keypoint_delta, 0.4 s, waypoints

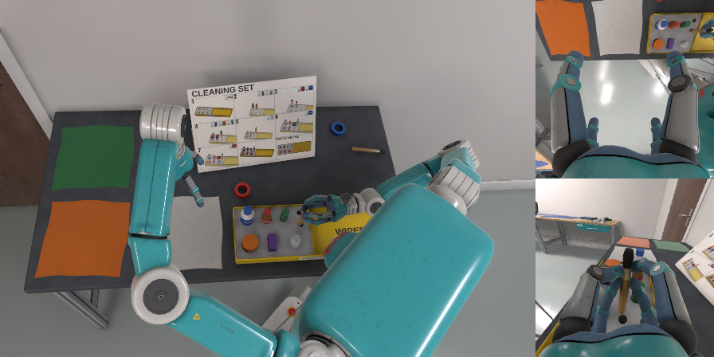R 211 1230 568, -98 0 -20, -15 65 74, 13, tips 0 -11 123, 19 0 123, 0 16 123, -14 0 123. L -131 865 463, 0 100 0, 66 0 75, 126, tips 0 73 123, 73 0 123, 0 -73 123, -73 0 123. Base. Camera 2167, 7 87 48, 100 -8 0

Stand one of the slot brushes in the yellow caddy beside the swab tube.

R504509504499509511503492491t500516491i478504487m499474484r523504486 L500500500
